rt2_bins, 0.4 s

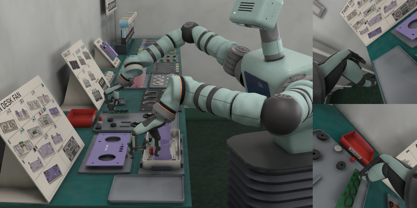R 571 -500 47, 0 0 -100, 94 -33 0, 0, tips 12 33 105, 14 47 106, 5 37 58. L 570 218 132, 0 0 -100, -100 0 0, 36, tips 13 -6 104, 13 -73 105, 5 -36 62. Base. Camera 781 1331 618, -21 -93 -29, -98 22 -1

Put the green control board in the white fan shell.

0 104 184 183 128 128 76 255 128 128 128 128 128 128 128 128 128 128 128 128 128 128 128 140 128 128 128 128 128 128 128 128 128 128 128 128
